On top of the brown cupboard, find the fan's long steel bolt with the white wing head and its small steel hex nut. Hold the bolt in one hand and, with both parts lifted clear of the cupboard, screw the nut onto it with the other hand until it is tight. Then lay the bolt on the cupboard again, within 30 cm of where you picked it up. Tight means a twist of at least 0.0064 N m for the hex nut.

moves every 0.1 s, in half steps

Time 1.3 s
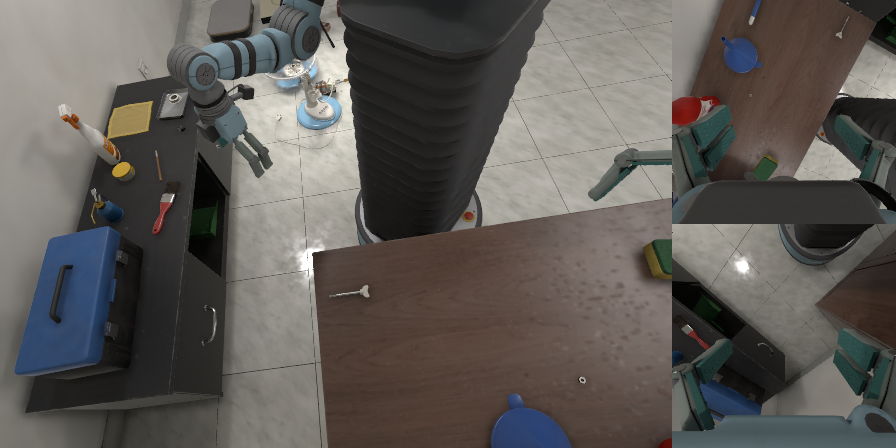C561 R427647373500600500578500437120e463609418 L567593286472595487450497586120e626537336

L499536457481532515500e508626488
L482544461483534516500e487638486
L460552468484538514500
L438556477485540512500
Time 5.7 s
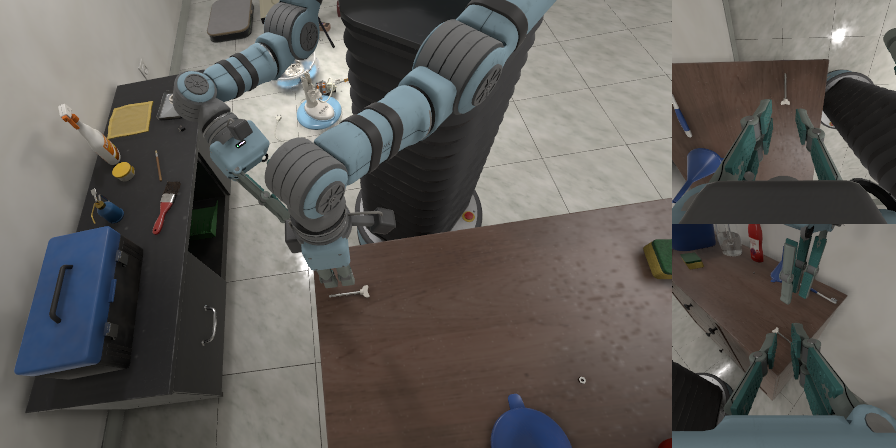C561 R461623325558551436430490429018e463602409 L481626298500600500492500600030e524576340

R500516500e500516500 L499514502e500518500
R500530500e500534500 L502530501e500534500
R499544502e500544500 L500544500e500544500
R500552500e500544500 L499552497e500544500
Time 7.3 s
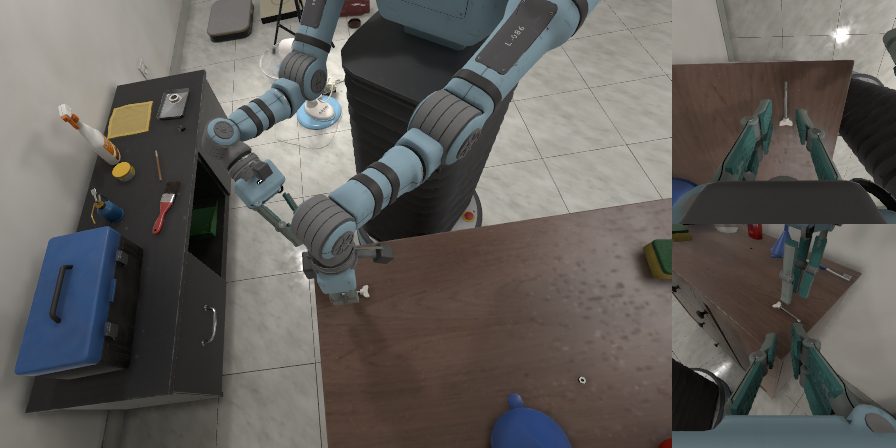C561 R461649325558551436431490429018e463628409 L481651298500600500492500600030e524602340

hold
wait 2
L503520504500500500488
L502538505
L502542505
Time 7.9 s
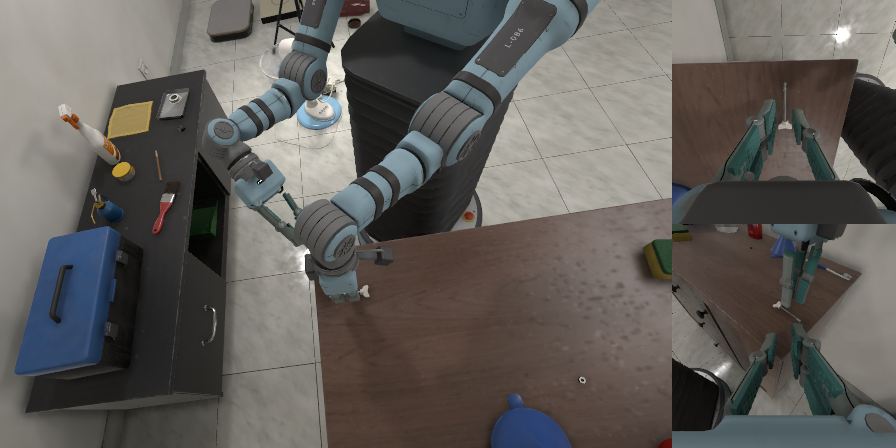C561 R461649325558551436431490429018e463628409 L481655299500600500492500600018e524603340

L501538503
L500530500
L502522501
L502512501
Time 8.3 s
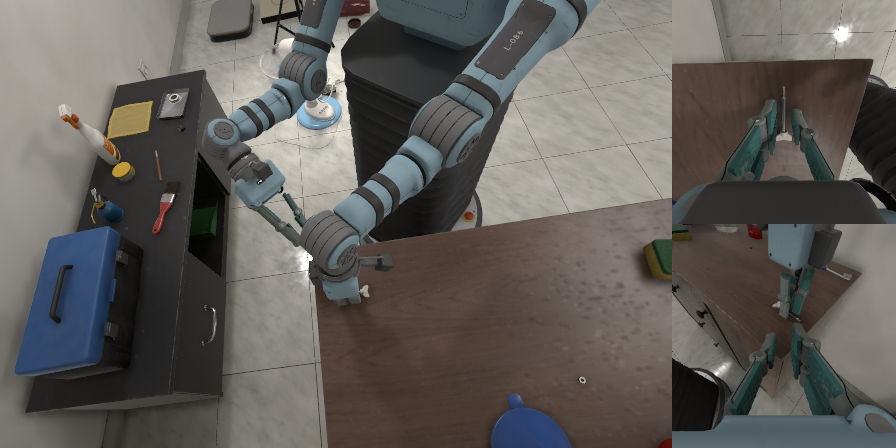C561 R461649325558551436430490429018e463628409 L482662299500600500492500600018e524605341

L500506500
hold
hold
hold
L500506500500500500491
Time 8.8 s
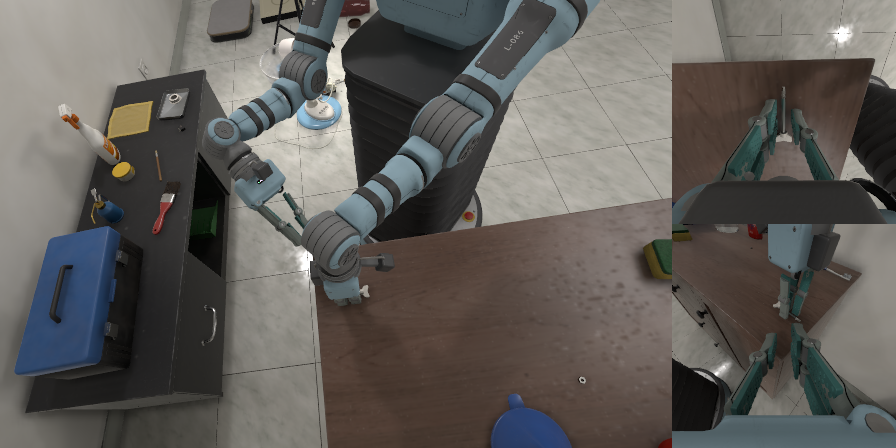C561 R461649325558551436431490429018e463628409 L482662299500600500492500600018e525605341

L500506500500500500491
L500506500500500500491
L499504497500500500490
L499504497
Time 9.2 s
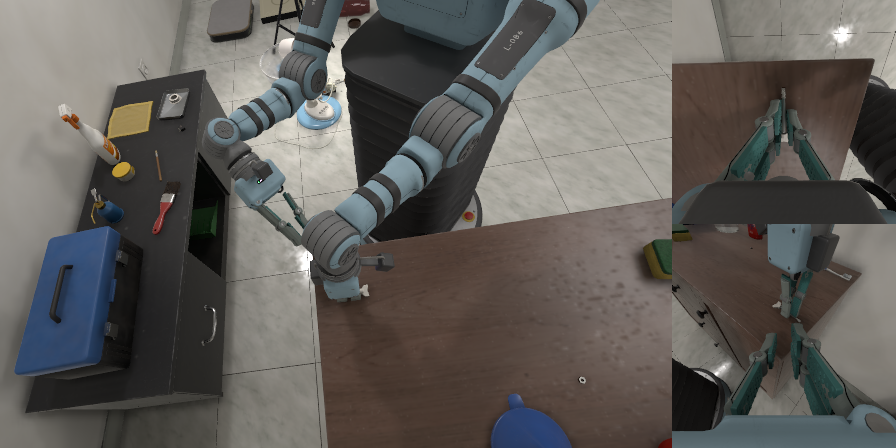C561 R461649325558551436430490429018e463628409 L481663299500600500492500600004e525605341

hold
hold
R498500499
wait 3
R507488490503510481500 L496474494498486504500
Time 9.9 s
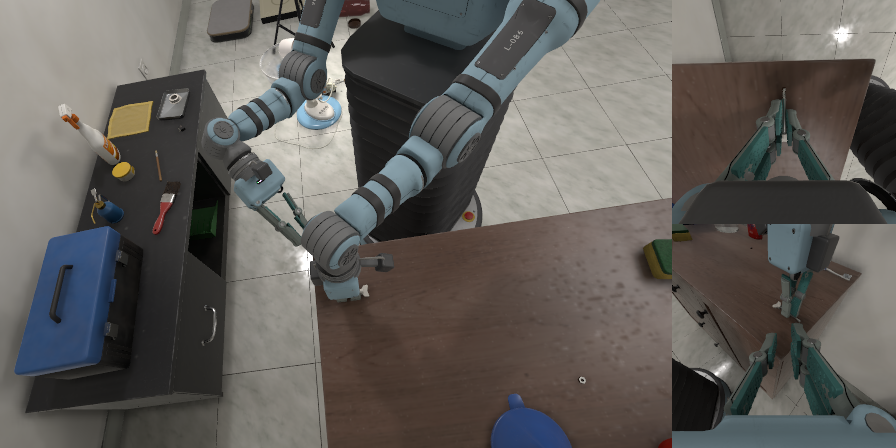C561 R461649325558551436431490429018e463628409 L481663299500600500492500600004e525605341

R515476479504520462500 L492446485496468512500
R520464474506526445500 L489438478494442520500
R521456472510528433500 L489444474494420529500
R516452472511528427500 L492452476496412534500
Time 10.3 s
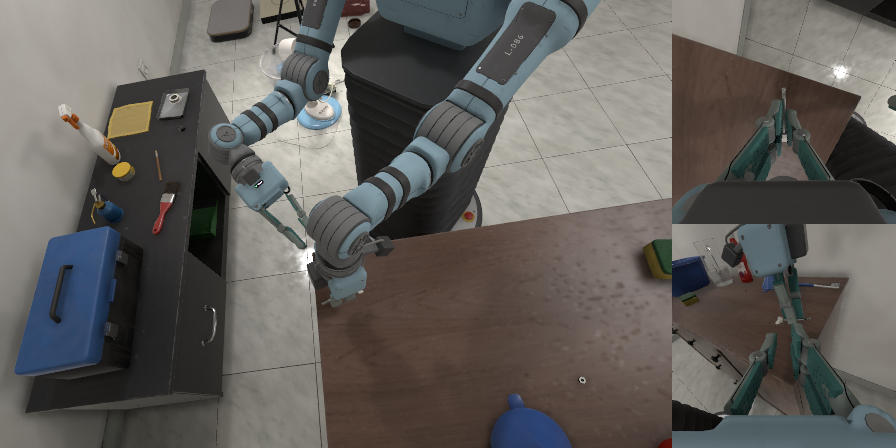C561 R465641320562531428421523443018e464629409 L479651295487599493453500588004e527609341

R510452476511526427500 L493460478499412538500
R505460482510520437500 L497464485502414539500
R500470487506514449500 L501464489506414541500
R497480492504510462500 L502464496510416546500
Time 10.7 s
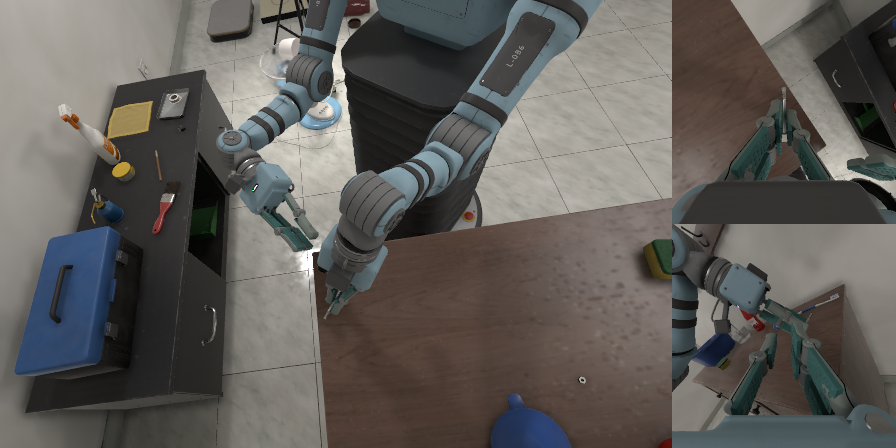C561 R466633315560508420434562457018e466630410 L479642291468592478411478540004e532618344

R498486495504506475500 L504464502513420549500
R501492498503504486500 L507462508517420554500
L508462515520428553500
L507466522519440546500
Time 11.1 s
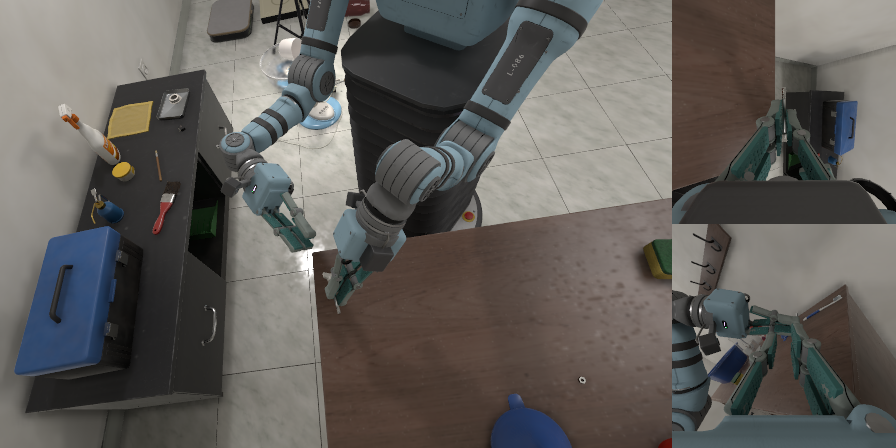C561 R466631314558503418442571461018e467631410 L480634293451579464420443483004e537628349

L504472522517454538500
L497478523512468529500
L494484526510478521500
L496492516506490510500
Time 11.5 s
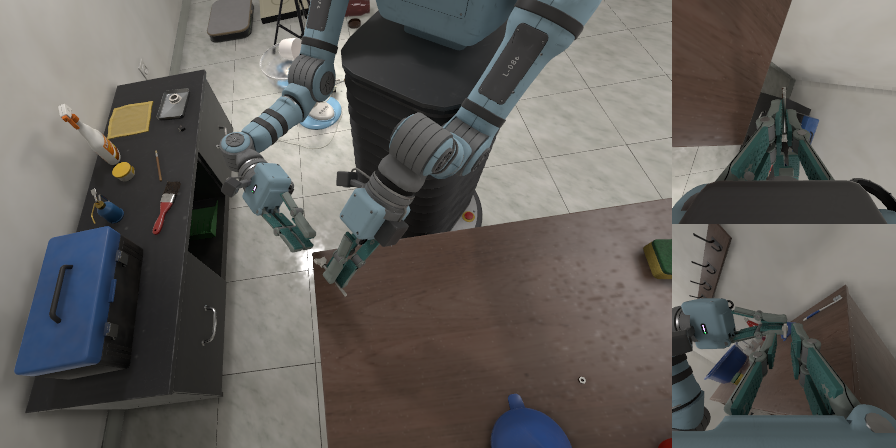C561 R466631314558503418441571461018e467631411 L480630297445571457441430460004e537632356

L497498505
hold
hold
R509500487
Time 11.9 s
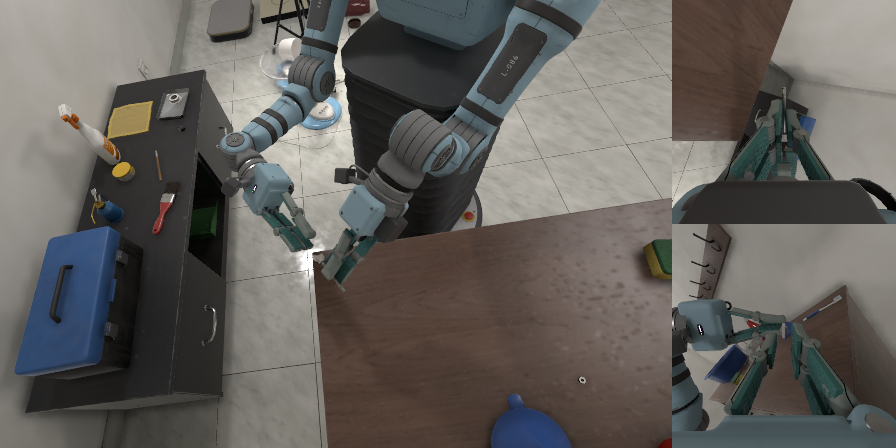C561 R466631314558503418441571461018e467631411 L480629298444571457444429457004e537632356

R518500473500498500500
R522500471
R517502475
R511502483
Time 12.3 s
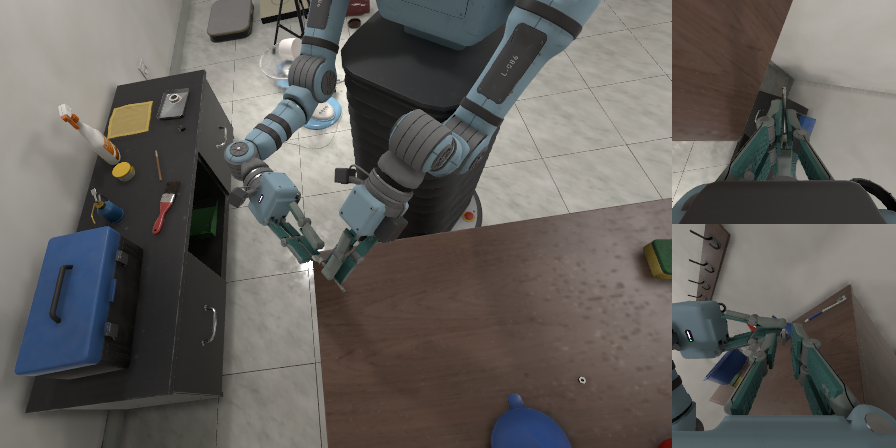C561 R470631309559502419442571460018e468628406 L480629298444571457444429457004e537632356

R507500490
hold
hold
R500500500
hold
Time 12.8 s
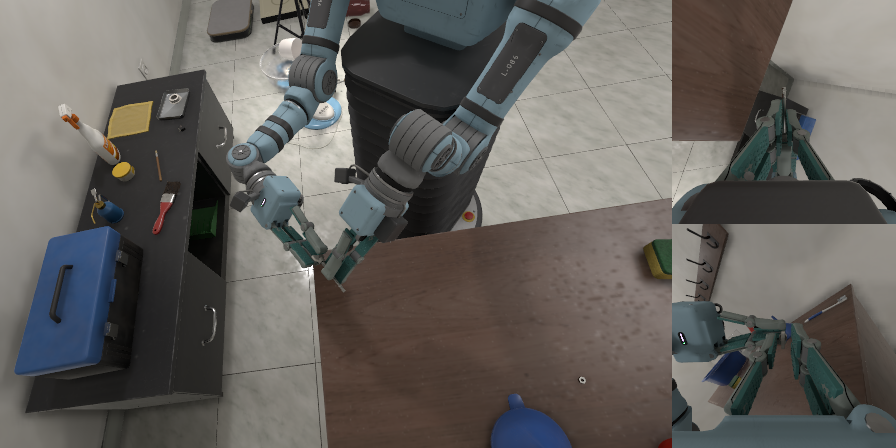C561 R470631307558503419442571460018e469627405 L480629299444571457444429457004e537632356

R500500500500500500482
hold
hold
hold
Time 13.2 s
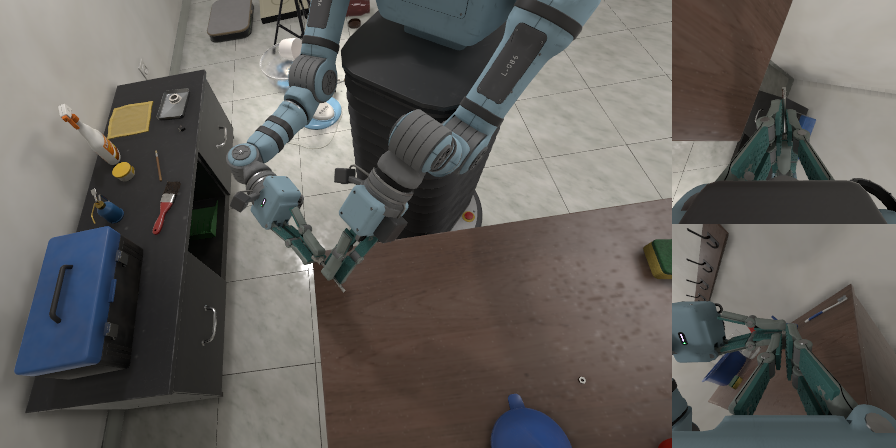C561 R471631307558503419442571460004e469627405 L480629298444571457444429457004e537632356

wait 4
L502498501500500500516
hold
hold
L500500500
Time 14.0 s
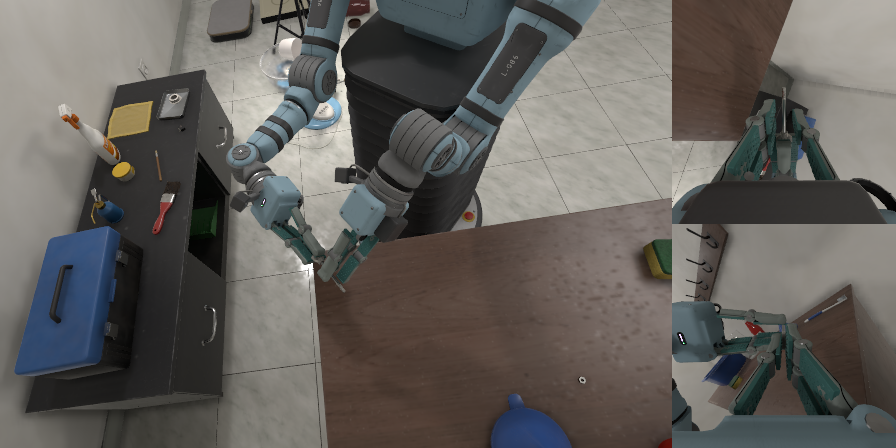C561 R470631307558503419442571461004e469627405 L480629299444571457444429457022e537632356

L510492503
L526474506
R504498502500498500500 L545464500497498501500
R508498506500496500500 L556464488494498504500
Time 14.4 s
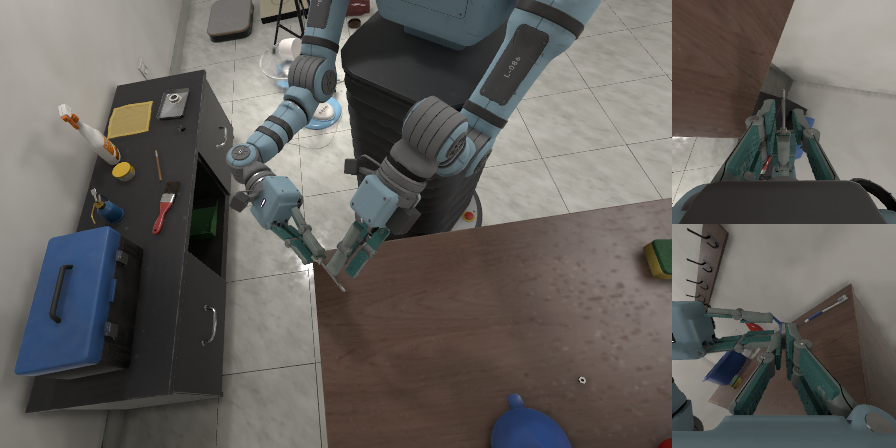C561 R471631307559503419442571460004e469627405 L485624299444570456444428458022e539632353

R512500511498492499500 L568478468494498499503
R516500513497488496500 L589500444493498487503
R517500515496486494500 L599518429497498476500
R516498517496484495500 L598528427502496470500
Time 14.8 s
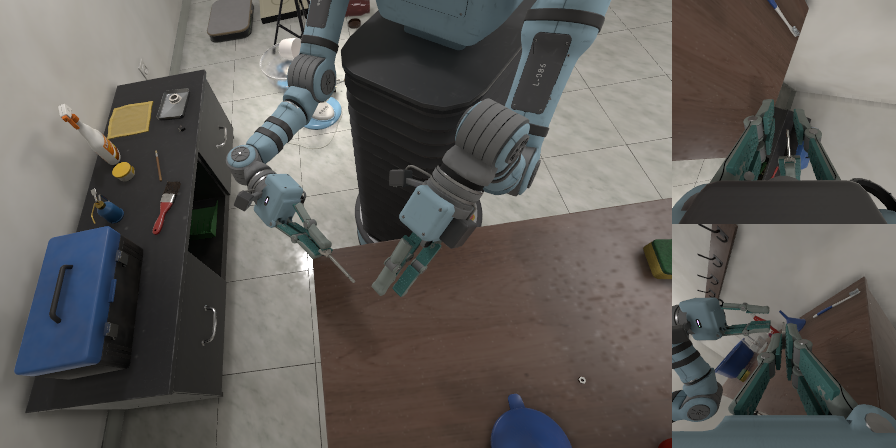C561 R474631310565500424447572455004e468627405 L504623288450572452439432460025e557631340

R513498518496484495500 L597532428505494469500
R512496520496486495500 L600532428507492470500
R512494520496486495500 L604530429510492471500
R512494520496486495500 L606528433512490472500
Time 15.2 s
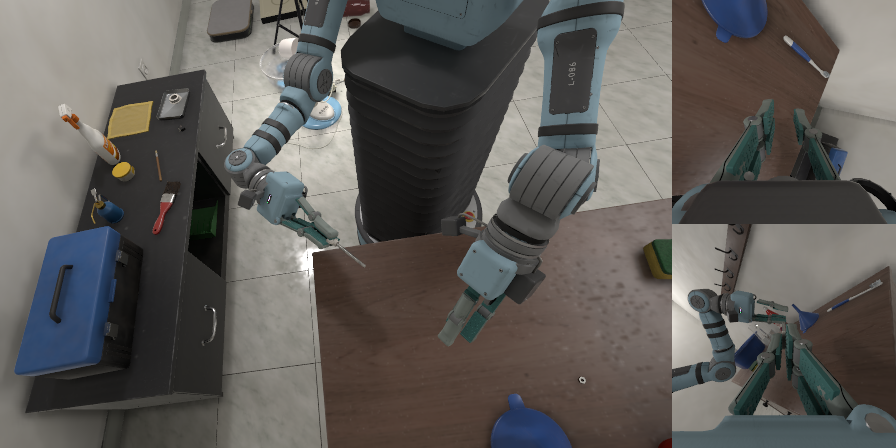C561 R476631314572495431455572447004e466625404 L525630273469584456428449454025e573624330

R512492520495486493500 L608528438514488473500
R510492521495488493500 L610526444516486477500
R507490522492488494500 L611526454519486480500
R507490522492488494500 L615530460521484481500
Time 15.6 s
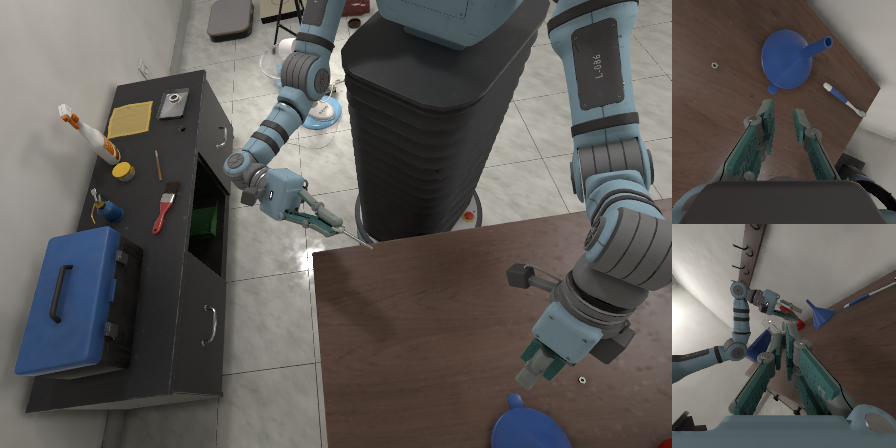C561 R478629318577490438462572441004e465624404 L547636261485592464425466443025e583615324

R507490522492488494500 L609536471524486483500
R506488523492488494500 L606542482530488486500
R504488522492488494500 L582544497531490489500
R503490517494492495500 L547542508526496493500
